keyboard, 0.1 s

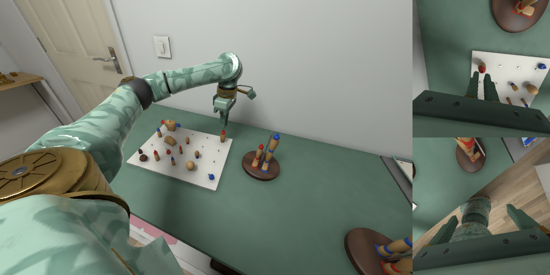R 285 179 -46, 0 100 0, 67 0 -74, 110. L 71 337 486, 0 100 -1, -45 -1 -89, 13. Base. Head 48 40. Camera 441, 0 64 76, 100 0 0

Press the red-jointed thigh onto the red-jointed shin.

L> f1 s1
